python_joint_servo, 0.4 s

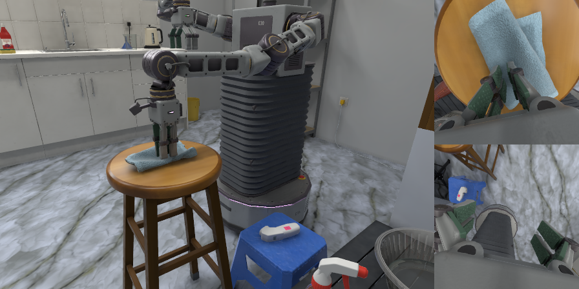R joints 106 23 -87 96 106 -97 74, 508 6 1000, 0 0 -100, 0 -100 0, 112. L joints 72 18 -42 28 45 -91 2, 780 354 752, 1 1 -100, 0 -100 -1, 14. Torso joints 204. Camera 1088 996 1052, -56 -74 -38, -80 60 1
right.servo_j([1.853, 0.407, -1.523, 1.672, 1.844, -1.701, 1.290])
right.gripper.move(0.112)
left.servo_j([1.253, 0.307, -0.733, 0.489, 0.777, -1.597, 0.037])
left.gripper.move(0.014)
torso.move(0.204)

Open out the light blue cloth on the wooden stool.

right.servo_j([1.853, 0.406, -1.524, 1.669, 1.843, -1.701, 1.288])
left.servo_j([1.239, 0.302, -0.731, 0.478, 0.773, -1.567, 0.033])
